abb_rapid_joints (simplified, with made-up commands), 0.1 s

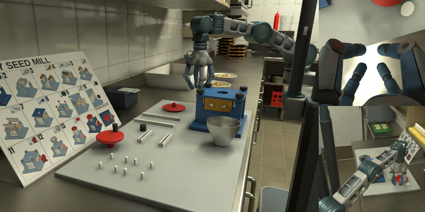R joints -62 -64 60 31 -20 89 118, -188 560 949, 0 -1 -100, 89 45 0, 36, tips 0 -27 157, 27 0 157, 0 27 157, -27 0 158. Torso joints 570. Base. Camera -1276 305 1199, 88 36 -30, 38 -93 1
MoveAbsJ [-61.7,-63.7,60.1,31.0,-19.6,89.2,118.4], v10, fine, tool0;
g_MoveTo 35.6;
Set_thumb [0.0,-27.4,157.3];
Set_index [27.1,0.0,157.5];
Set_middle [0.0,27.3,157.5];
Set_ring [-27.3,0.0,157.5];
Set_torso [569.6];
Set_base [0.0,0.0,0.0];

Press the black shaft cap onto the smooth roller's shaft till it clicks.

MoveAbsJ [-69.4,-50.9,63.6,26.3,-15.3,89.9,115.5], v600, fine, tool0;
g_MoveTo 36.0;
Set_index [27.4,0.0,157.6];
Set_middle [0.0,27.6,157.8];
Set_ring [-27.7,0.0,157.6];
Set_base [0.1,0.0,0.0];
